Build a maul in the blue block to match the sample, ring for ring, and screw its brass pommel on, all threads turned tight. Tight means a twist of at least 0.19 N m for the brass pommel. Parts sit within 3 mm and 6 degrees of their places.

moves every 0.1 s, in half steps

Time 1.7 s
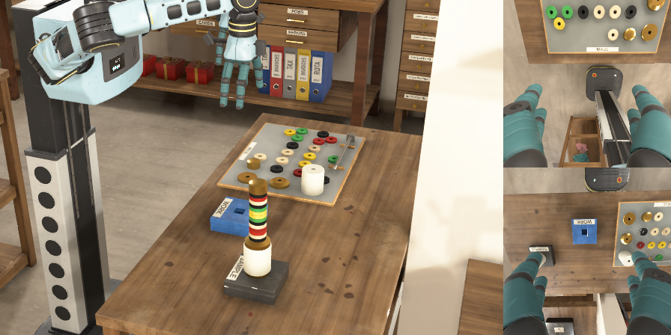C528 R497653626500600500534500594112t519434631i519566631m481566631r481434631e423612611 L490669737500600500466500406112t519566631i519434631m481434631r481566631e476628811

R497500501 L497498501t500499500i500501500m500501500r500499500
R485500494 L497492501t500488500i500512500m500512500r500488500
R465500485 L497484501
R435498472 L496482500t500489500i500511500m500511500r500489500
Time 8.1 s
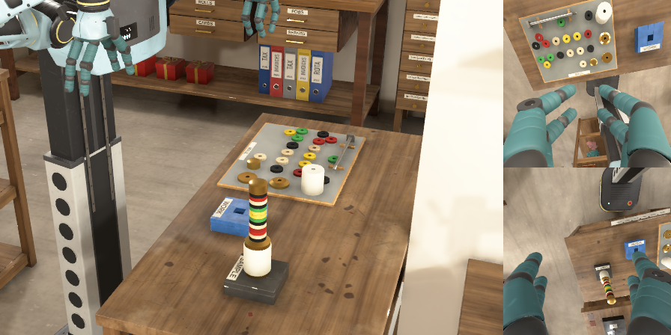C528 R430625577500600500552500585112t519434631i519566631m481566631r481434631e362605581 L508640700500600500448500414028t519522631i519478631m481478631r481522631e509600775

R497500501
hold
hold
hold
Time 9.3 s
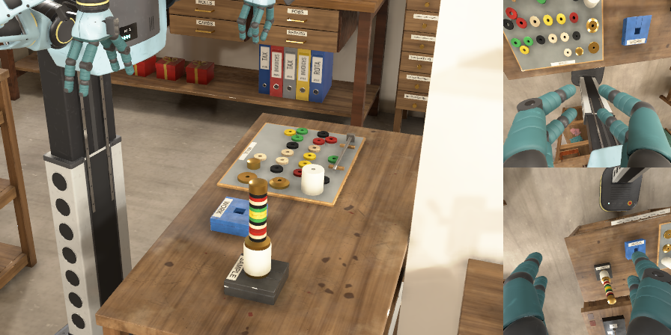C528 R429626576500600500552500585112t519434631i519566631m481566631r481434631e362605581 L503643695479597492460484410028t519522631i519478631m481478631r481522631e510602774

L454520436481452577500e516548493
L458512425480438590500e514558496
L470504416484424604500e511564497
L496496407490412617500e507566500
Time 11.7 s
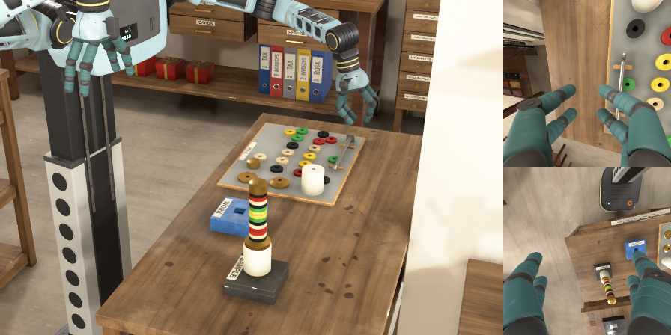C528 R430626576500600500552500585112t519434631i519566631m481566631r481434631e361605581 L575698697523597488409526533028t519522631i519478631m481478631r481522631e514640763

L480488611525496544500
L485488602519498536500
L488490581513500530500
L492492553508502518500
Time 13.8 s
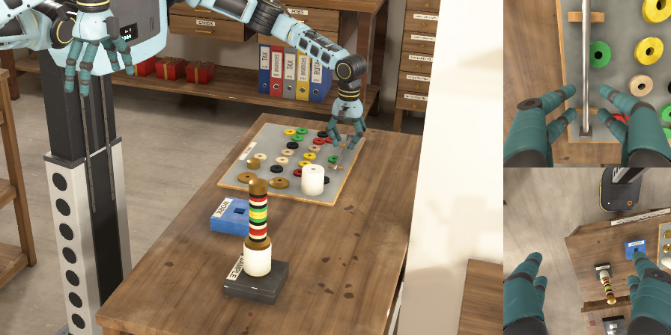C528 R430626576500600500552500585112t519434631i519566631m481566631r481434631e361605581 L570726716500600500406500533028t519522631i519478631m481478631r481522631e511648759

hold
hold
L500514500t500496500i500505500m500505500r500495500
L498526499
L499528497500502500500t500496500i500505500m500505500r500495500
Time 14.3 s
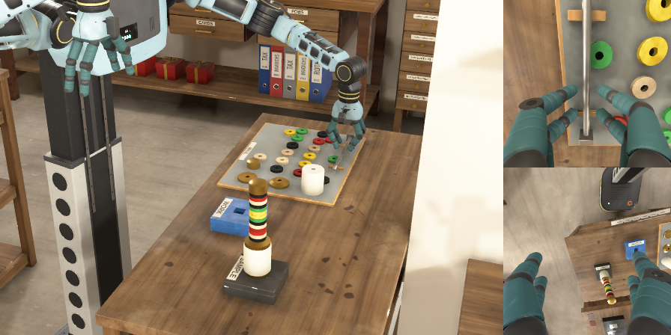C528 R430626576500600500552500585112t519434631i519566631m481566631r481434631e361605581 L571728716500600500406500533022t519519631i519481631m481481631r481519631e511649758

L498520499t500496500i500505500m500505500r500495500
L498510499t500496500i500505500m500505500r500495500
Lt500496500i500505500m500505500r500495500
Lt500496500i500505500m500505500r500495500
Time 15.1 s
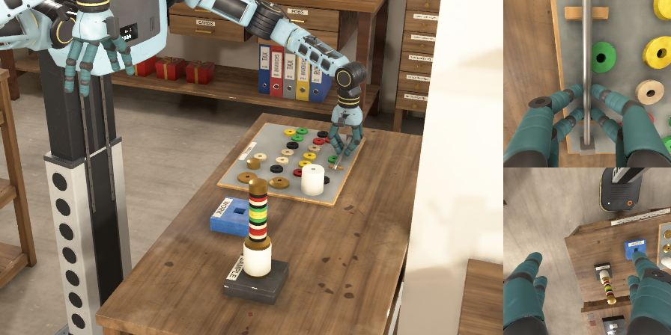C528 R430626576500600500552500585112t519434631i519566631m481566631r481434631e361605581 L571731715500600500406500534007t519512631i519488632m481489632r481512632e511650756

Lt500492496i500515493m500514493r500485493
Lt500489495i500519491m500518491r500481491
L499494502
L497474501i500517492
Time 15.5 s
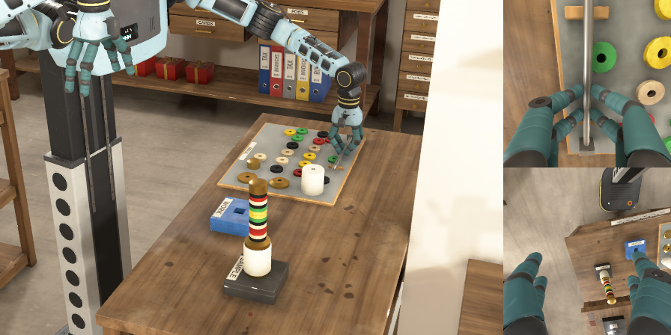C528 R430626576500600500552500585112t519434631i519566631m481566631r481434631e361605581 L571731715500600500406500534005t519511630i519490631m481490631r481510631e511651756

L495450497r500483492
L485428482491500504500
L470416464480500507500
L454428444469500510500
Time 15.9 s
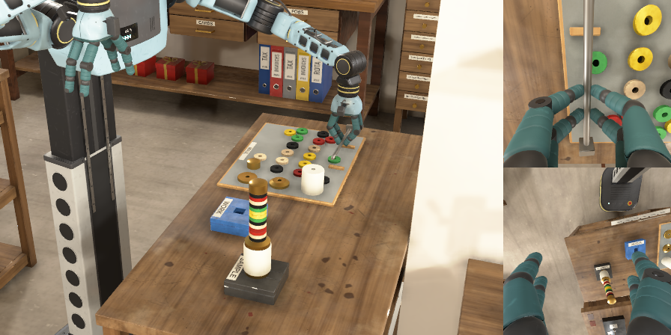C528 R430626576500600500552500585112t519434631i519566631m481566631r481434631e361605581 L569721712498600495406500534005t519511630i519490631m481490631r481510631e511647762

L443446430463500513500e492492530
L437462420459498516500e491498523
L435466416456498516500
L435468416453500517500
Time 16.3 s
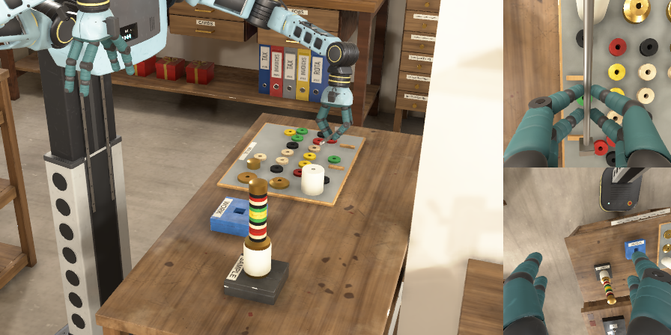C528 R430626576500600500552500585112t519434631i519566631m481566631r481434631e361605581 L558713699491596472406501533005t519511630i519490631m481490631r481510631e509647767

L435468416453500517500
L435470416454500515500
L435470416454500515500
L435470416454500515500
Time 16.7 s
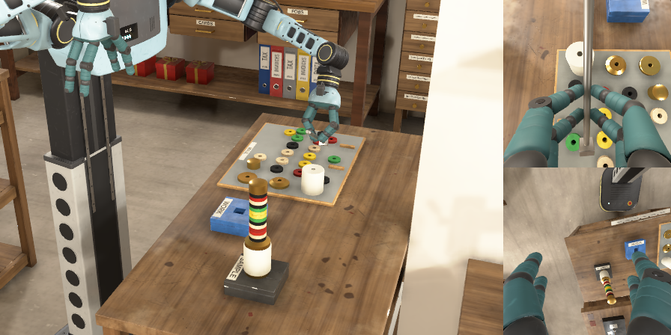C528 R430626576500600500552500585112t519434631i519566631m481566631r481434631e361605581 L548708685483585451406501534005t519511630i519490631m481490631r481510631e507650769

L435470416454500515500
L435470416454500515500
L433470415454500515500
L433470415454498515500
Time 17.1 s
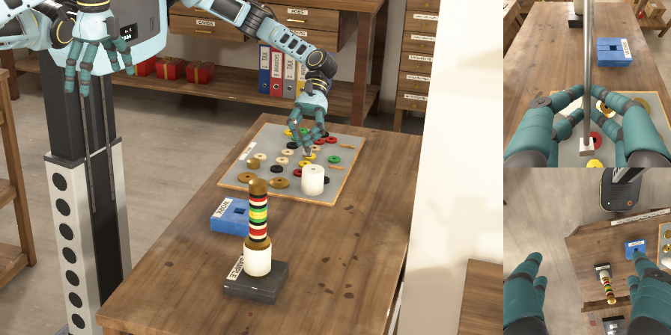C528 R430626576500600500552500585112t519434631i519566631m481566631r481434631e361605581 L536703670475567430406501534005t519511630i519490631m481490631r481510631e503656768

L433472415454498515500e476544477
L435472416454498515500e476546470
L435472416454500515500
L435472416454500515500
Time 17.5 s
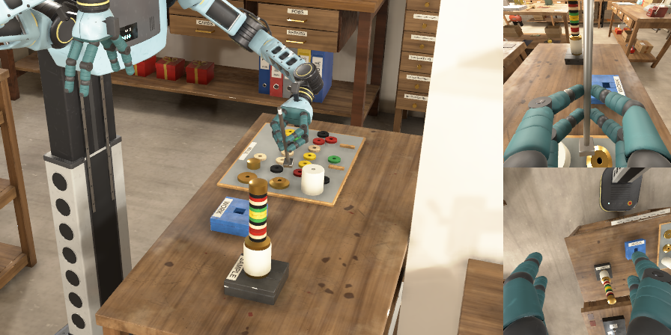C528 R430626576500600500552500585112t519434631i519566631m481566631r481434631e361605581 L523697652469541414406500534004t519511630i519490631m481490631r481510631e499664764

L433474415454500515500
L434476414456498516500
L436482415459498516500
L444506421465498512500
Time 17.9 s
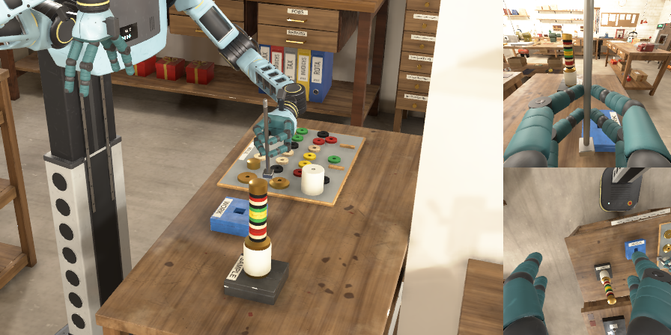C528 R430626576500600500552500585112t519434631i519566631m481566631r481434631e361605581 L511692637467513407406500534004t519511630i519490631m481490631r481510631e491674754

L452530431473498507500
L467544449484498504500
L480542467
L490530485
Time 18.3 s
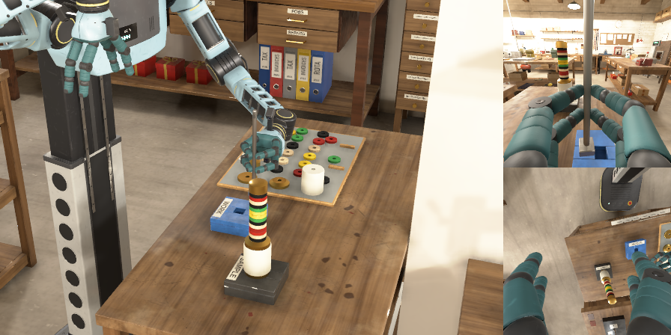C528 R429626576500600500552500585112t519434631i519566631m481566631r481434631e361605581 L504698626467500406406500533004t519511630i519490631m481490631r481510631e483680742

L494518494500500500500
L497508501
hold
hold
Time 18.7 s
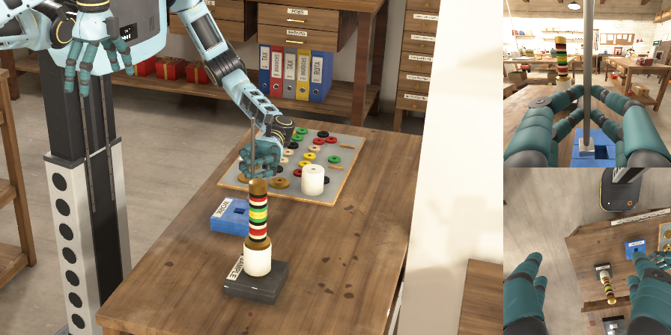C528 R430626576500600500552500585112t519434631i519566631m481566631r481434631e361605581 L504701625467500406406500533004t519511630i519490631m481490631r481510631e482680740

hold
L497502498507502504500
L493504492514504508500
L490506485522506515500e532484493
L488508481527508518500
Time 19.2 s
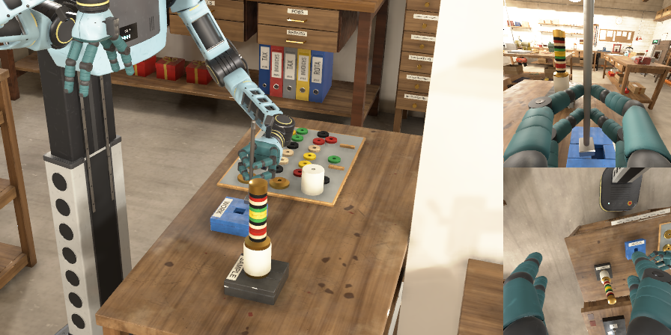C528 R429626576500600500552500585112t519434631i519566631m481566631r481434631e361605581 L503702623465505407406494535004t519511630i519490631m481490631r481510631e485679739

L488510481528508519500
L487508483528508516500
L488506484524508514500
L489504487521506512500
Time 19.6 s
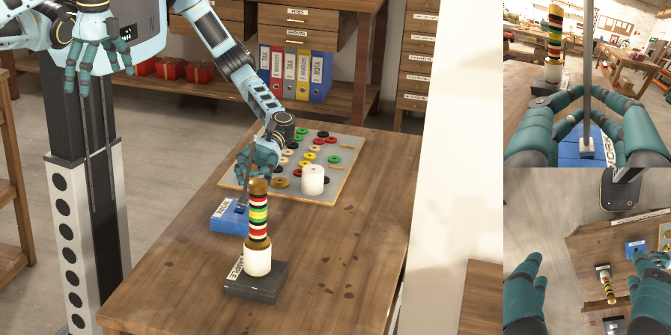C528 R430626576500600500552500585112t519434631i519566631m481566631r481434631e361605581 L501704620460516410409480537004t519510630i519490631m481490631r481510631e490675736

L492502493514504508500
L495502497509502505500
L497508501
L499514502502502501500
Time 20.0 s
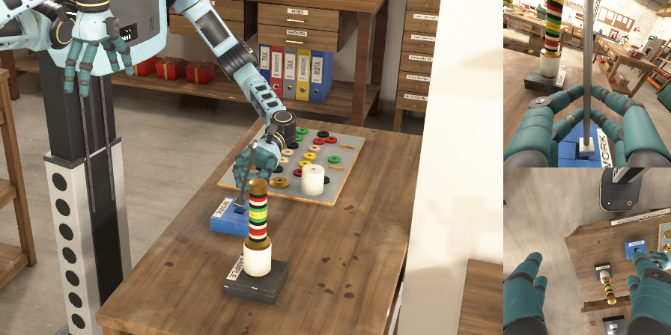C528 R429626576500600500552500585112t519434631i519566631m481566631r481434631e361605581 L500705618457521412411472537004t519510630i519490631m481490631r481510631e492674734

L498516503
L501514503
L501508498
L503502495498500499500
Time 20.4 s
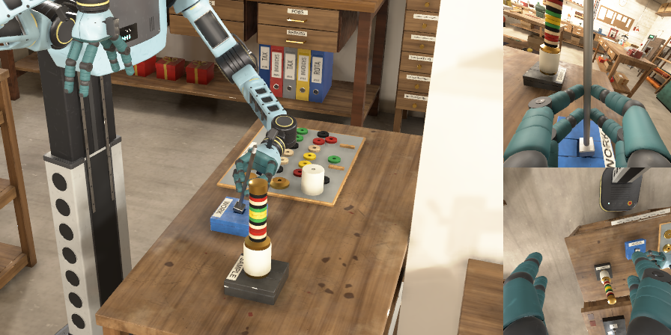C528 R430626576500600500552500585112t519434631i519566631m481566631r481434631e361605581 L500708618456522413412472537004t519510630i519490631m481490631r481510631e491674732

L500498500490500494500
L496498511481498489500
L489500524471498486500
L487500531464498482500
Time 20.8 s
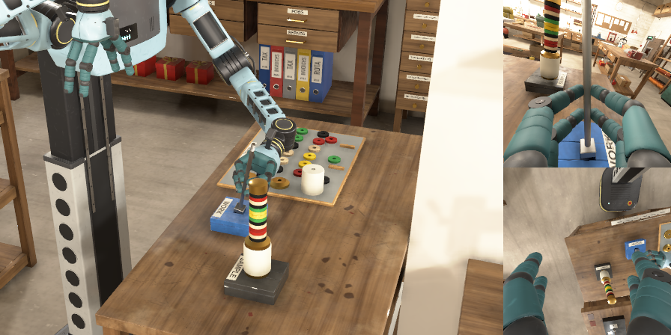C528 R429626576500600500552500585112t519434631i519566631m481566631r481434631e361605581 L499708619458516411410480539004t519510630i519490631m481490630r481510631e488676733

L485504530464500482500
L487504527468500484500
L490504517480500491500
hold
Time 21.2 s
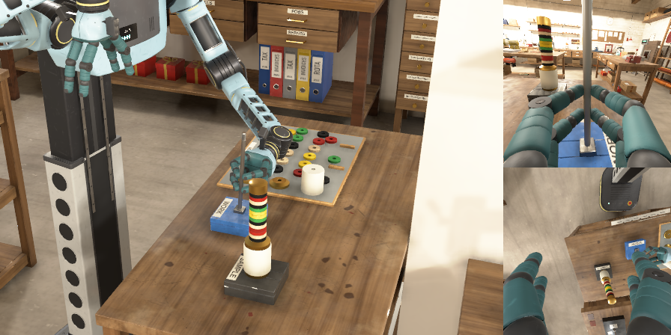C528 R429626576500600500552500585112t519434631i519566631m481566631r481434631e361605581 L497709623458502409409496541004t519510630i519490631m481490630r481510631e482680734

hold
hold
L498502508497500498500
L496506511495500497500
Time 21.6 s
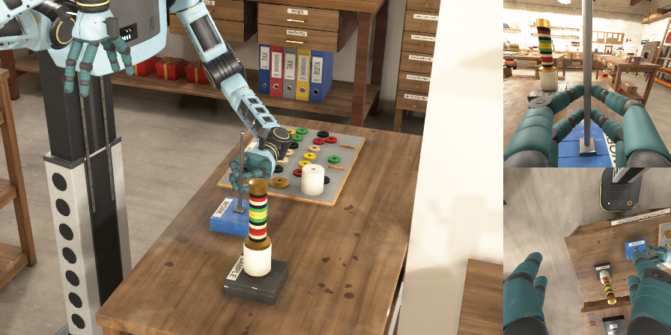C528 R430626576500600500552500585112t519434631i519566631m481566631r481434631e361605581 L497709624458501409409497542004t519510630i519490631m481490630r481510631e482680734

L496508511494500499500
L495508509494500499500
hold
L498502503
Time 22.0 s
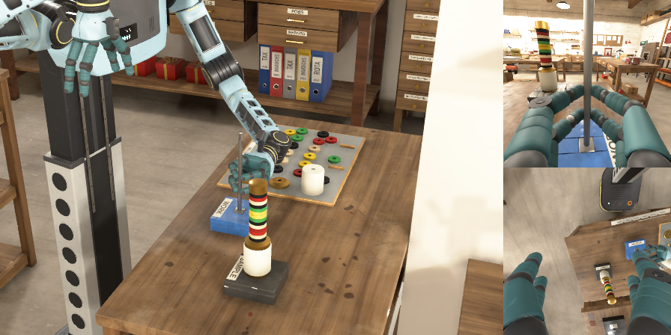C528 R429626576500600500552500585112t519434631i519566631m481566631r481434631e361605581 L497710625458498409409499542004t519510630i519490631m481490630r481510631e480681734

hold
hold
L500500504500498500500t500492497i500512495m500512495r500487494
L500500504500496500500t500497499i500504498m500504498r500495498
L500500504500494500500t500501500i500499500m500499500r500501500
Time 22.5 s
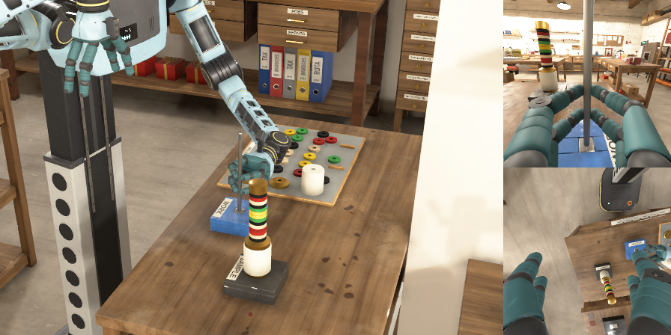C528 R429626576500600500552500585112t519434631i519566631m481566631r481434631e361605581 L496710625459498409409499541005t519511630i519490631m481490631r481510631e480681734

L500498504500494500500t500503500i500497500m500497500r500503500
L500498504500494500500t500505500i500496500m500496500r500505500
L500500507500494500500t500518500i500482500m500483500r500518500
L507500520t500520500i500480500m500480500r500520500
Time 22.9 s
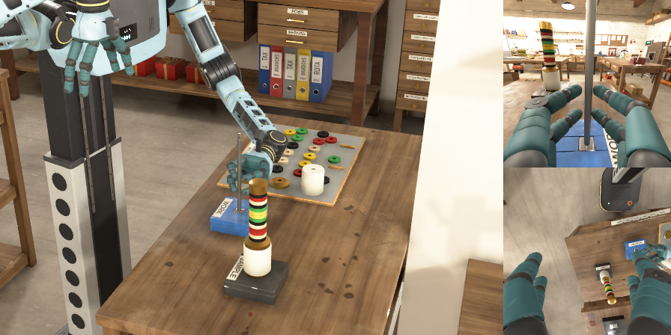C528 R429626576500600500552500585112t519434631i519566631m481566631r481434631e361605581 L497710625462498407407499538013t519515631i519486631m481486631r481515631e479682736

L514500540500498500500t500515500
L521500563505498499500t500506500e511496557
L525502577514498496500
L518504573525498493500
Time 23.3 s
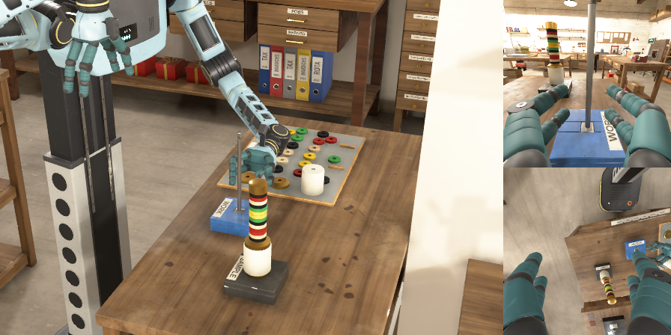C528 R429626576500600500552500586112t519434631i519566631m481566631r481434631e361605581 L500711634464502407407499536049t519533631i519467631m481467631r481533631e480681745

L508506558535498492500
L501504547540496491500
L498504540543496490500
L496504539541496489500
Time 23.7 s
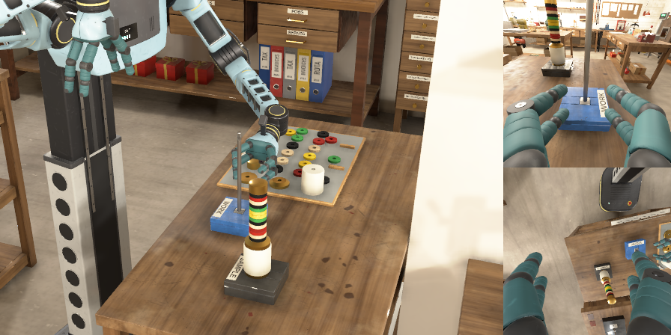C528 R430626576500600500552500585112t519434631i519566631m481566631r481434631e361605581 L501713642467522408406497533050t519533631i519467631m481467631r481533631e486676759

L496504539541498489500
L495504541543498490500
L495506541544498488500
L496506539544496488500
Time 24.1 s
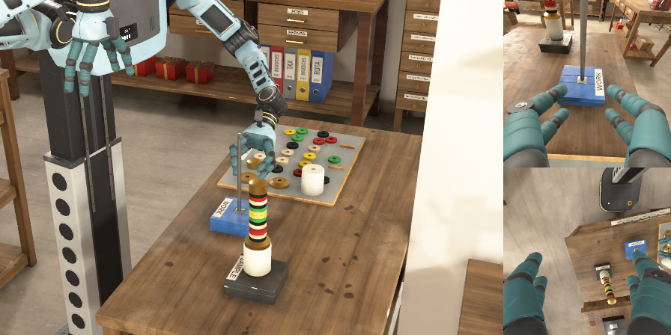C528 R430626576500600500552500585112t519434631i519566631m481566631r481434631e361605581 L501715650472551418405496530050t519533631i519467631m481467631r481533631e495667766

L496506539543496490500
L497506537543496490500
L497506537544496491500e526472494
L495506536545496489500
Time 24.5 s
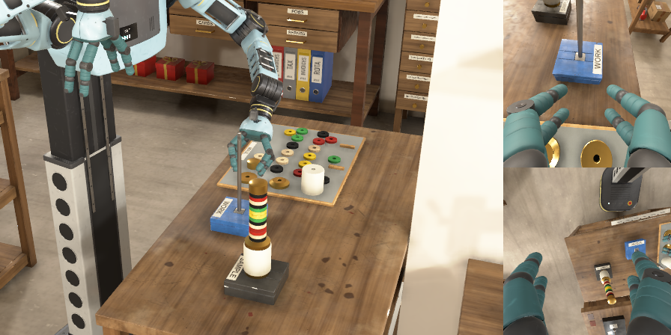C528 R430626576500600500552500585112t519434631i519566631m481566631r481434631e361605581 L501716656478569431404495526050t519533631i519467631m481467631r481533631e500661767

L497506537545496489500
L497508537544496488500
L497508537544496488500
L494508538545496489500
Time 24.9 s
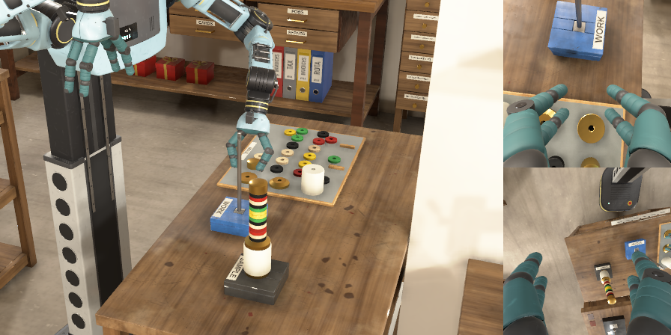C528 R430626576500600500552500585112t519434631i519566631m481566631r481434631e361605581 L501718664487588455402497522050t519533631i519467631m481467631r481533631e503658764

L492508537545496489500
L493508535545496489500
L493510535544498491500
L496518535543496490500
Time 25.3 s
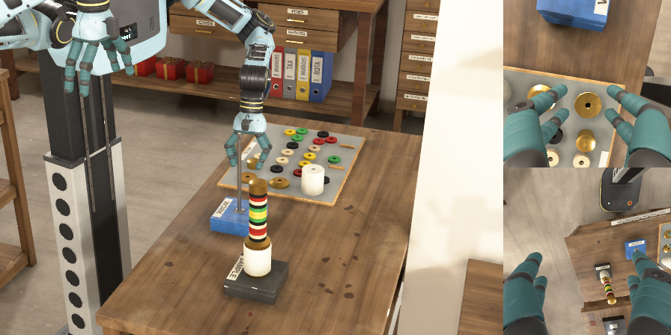C528 R430626576500600500552500585112t519434631i519566631m481566631r481434631e361605581 L501720670494597476402498518050t519533631i519467631m481467631r481533631e505658758

L494530534540498491500
L495542525529498494500
L494546515518500497500
L495536509510500499500
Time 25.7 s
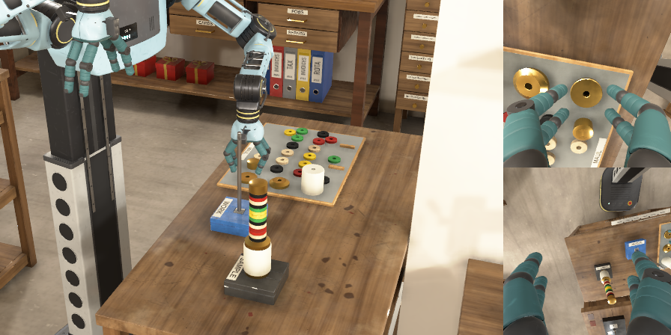C528 R429626576500600500552500585112t519434631i519566631m481566631r481434631e361605581 L500727676500600498401500516050t519533631i519467631m481467631r481533631e505660752

hold
hold
hold
hold
L499502502
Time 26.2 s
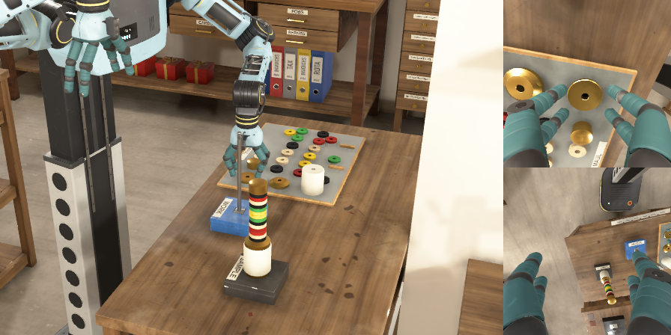C528 R429626576500600500552500585112t519434631i519566631m481566631r481434631e361605581 L500729676500600500401500516050t519533631i519467631m481467631r481533631e505661751

L502508501
L502512501
L502512501
L502510501
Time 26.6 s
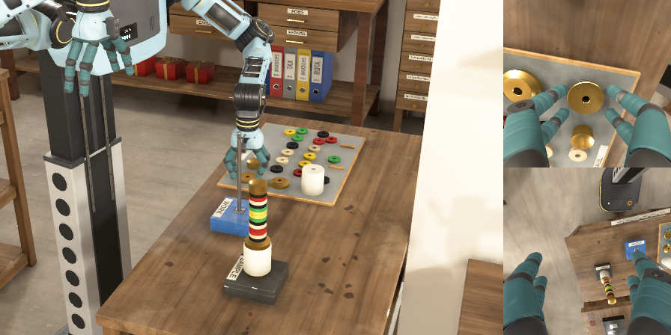C528 R430626576500600500552500585112t519434631i519566631m481566631r481434631e361605581 L501731676500600501401500517050t519533631i519467631m481467631r481533631e504662750

L502506501
L500504500
L499502502
hold
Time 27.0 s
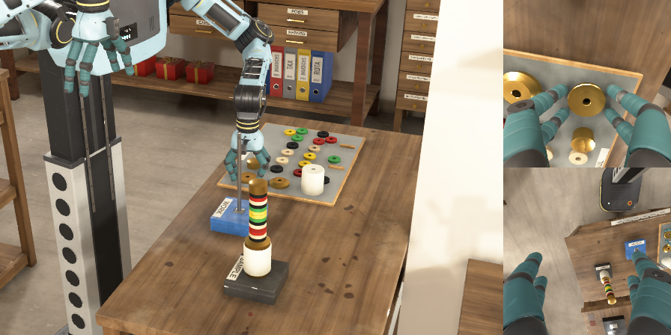C528 R429626576500600500552500585112t519434631i519566631m481566631r481434631e361605581 L501732675500600500401500517050t519533631i519467631m481467631r481533631e504662750

hold
Lt500495500i500505500m500505500r500495500
hold
Lt500495500i500505500m500505500r500495500
Lt500495500i500505500m500505500r500495500
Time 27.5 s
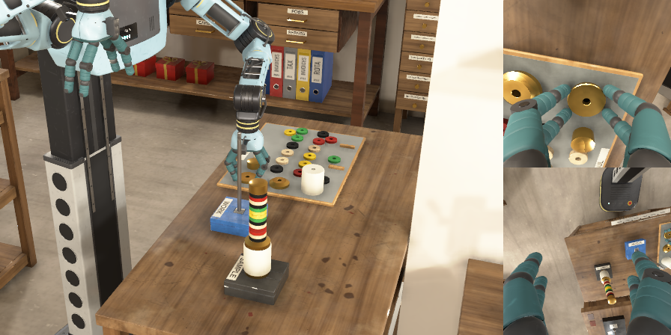C528 R429626576500600500552500585112t519434631i519566631m481566631r481434631e361605581 L501732675500600500401500517041t519528631i519471631m481471631r481529631e504662750

Lt500495500i500505500m500505500r500495500
Lt500495500i500505500m500499500r500495500
Lt500496499i500507498m500508498r500492498
Lt500496499i500508498m500510498r500491498
Lm500509498
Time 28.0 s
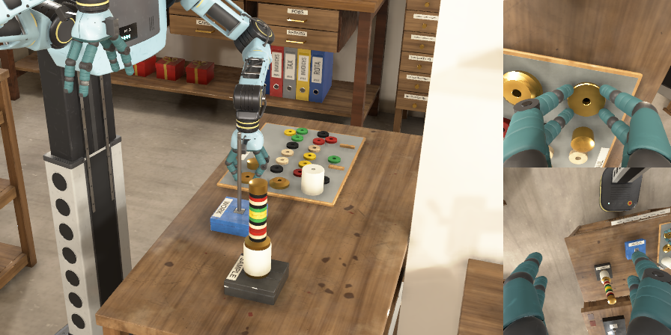C528 R429626576500600500552500585112t519434631i519566631m481566631r481434631e361605581 L501732675500600500401500517031t519523631i519476630m481475630r481524631e504662750

hold
Lt500495499i500508498m500508498r500492498
Lt500494499i500509498m500509499r500491498
Lt500494498i500510497m500510498r500490497
Lt500493498i500511497m500511497r500489497
Li500513497m500512497r500487497
Lt500492498i500514496m500514496r500486496
L499500502t500491497i500515495m500515495r500485495
L501486503t500490497i500517494m500516495r500483494e509490501
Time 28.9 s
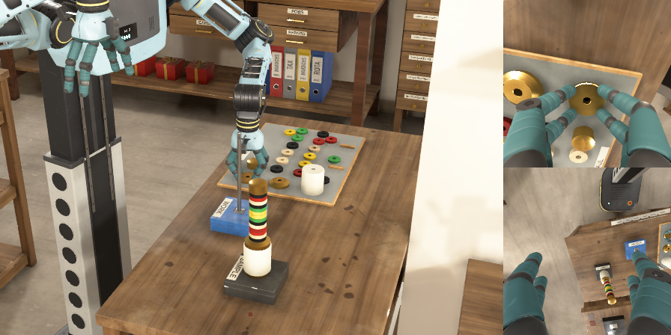C528 R429626576500600500552500585112t519434631i519566631m481566631r481434631e361605581 L501731675500600500401500517026t519521630i519478630m481478630r481521631e504662750

L507468500t500489497i500518494m500518494r500482494
L538456490498506499500t499488496i500519493m500519493r500481493
L570458478500514500500i500521493m500520493r500480493
L595474472500520500500t499487495i500522492m500521492r500478491
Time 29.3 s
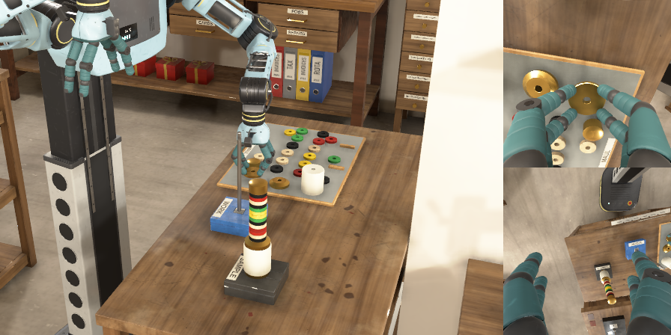C528 R429626576500600500552500585112t519434631i519566631m481566631r481434631e361605581 L506726674500600500402500520026t519521630i519478630m481478630r481521631e507659749

L601490468500520500500t499486495i500523491m500522491r500477491
L576506477498514499500t499485494i500524490m500524490r500476490
L541516489498508499500t499484494i500525489m500525490r500475489
L513518498i500527489m500526489r500474489
